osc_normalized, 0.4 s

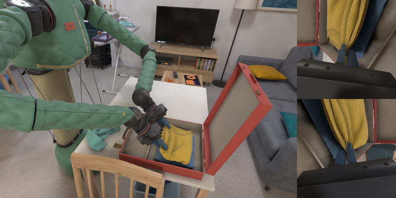R 788 -426 68, 69 3 -72, 72 -4 69, 7. L 785 -293 69, 69 -5 -72, -72 -3 -69, 7. Base. Camera 815 -924 668, -17 81 -57, 97 23 3

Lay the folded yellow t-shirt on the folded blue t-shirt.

[-0.002, 0.000, -0.014, 0.000, 0.000, 0.000, 0.92, -0.011, 0.000, -0.013, -0.001, -0.005, 0.000, 0.91, 0.000, 0.000, 0.000]
